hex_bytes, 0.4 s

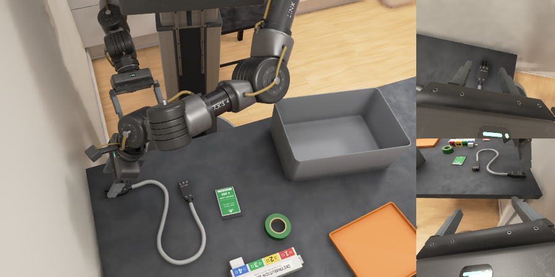R -182 763 623, 32 50 -81, -87 -18 -46, 110. L -236 759 404, -48 86 -16, -31 0 95, 60. Base. Camera 822, 0 82 58, 100 -1 0

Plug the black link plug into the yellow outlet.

8008008008008008000007C07FD8597F980080D7DD800800800
